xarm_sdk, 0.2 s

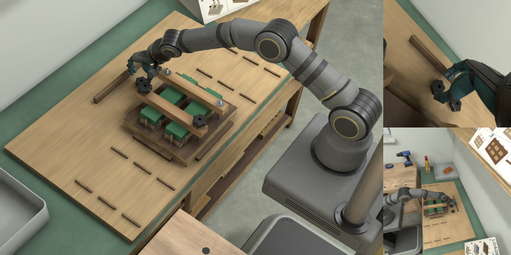R 681 71 63, 0 0 -100, 100 0 0, 48, tips 13 10 104, 18 69 105, 4 70 105. Base. Camera -111 1003 1326, 34 -53 -78, -80 -60 6
arm.set_servo_cartesian([681.1, 71.3, 62.9, 179.9, 0.0, 90.1])
arm.set_gripper_position(502)
arm.move_thumb(12.7, 9.5, 104.5)
arm.move_index(18.0, 69.3, 105.3)
arm.move_middle(3.8, 70.1, 105.3)
base.move(0.0, 0.0, 0.0)

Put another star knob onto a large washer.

arm.set_servo_cartesian([680.4, 71.7, 43.3, 179.8, -0.1, 90.2])
arm.set_gripper_position(501)
arm.move_thumb(12.5, 9.2, 104.5)
arm.move_index(18.1, 69.4, 105.3)
arm.move_middle(3.8, 69.9, 105.3)
base.move(-0.1, -0.1, 0.0)
